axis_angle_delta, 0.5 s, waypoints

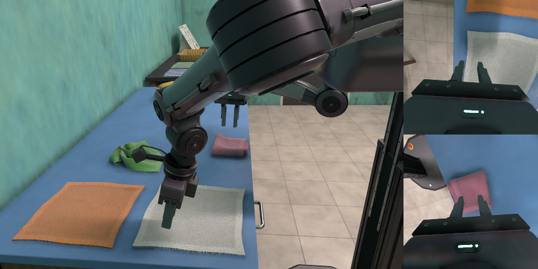R 357 -313 869, 5 20 -98, 97 -23 0, 33. L 478 189 845, 25 0 -97, -1 -100 0, 32. Base. Camera 324 715 1285, 12 -91 -41, -99 -12 -4

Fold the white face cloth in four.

right position: 7.0 10.3 -0.3; rotation: -0.01 0.02 -1.00 27.2
left position: 7.7 -1.1 -3.6; rotation: 0.00 0.99 0.16 5.7
base: 0.0 0.0 0.0
